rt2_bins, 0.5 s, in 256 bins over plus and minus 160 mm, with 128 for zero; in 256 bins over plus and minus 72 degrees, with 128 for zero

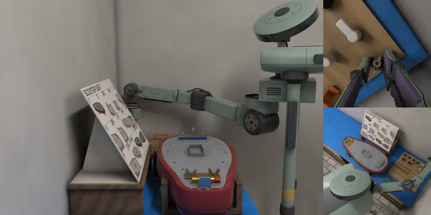R 892 -128 32, 0 0 -100, 94 -34 0, 23. Base. Camera 62 1453 451, 38 -91 -15, -92 -38 -2

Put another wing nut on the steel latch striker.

0 128 128 128 128 128 128 255 128 128 128
